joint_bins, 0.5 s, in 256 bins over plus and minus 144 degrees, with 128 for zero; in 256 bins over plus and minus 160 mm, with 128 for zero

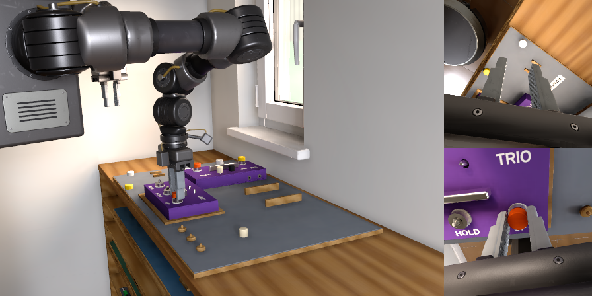R joints 93 13 -116 122 -67 -10 25, 381 -111 71, 0 0 -100, -13 -99 0, 24. L joints 129 51 -126 118 -75 19 70, 448 375 263, 0 0 -100, 99 14 0, 30. Torso joints 758. Base. Camera -218 -1070 420, 60 77 -21, 78 -62 -4

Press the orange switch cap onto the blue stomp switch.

129 128 129 129 128 129 129 3 128 128 128 128 128 128 128 69 129 128 128 128
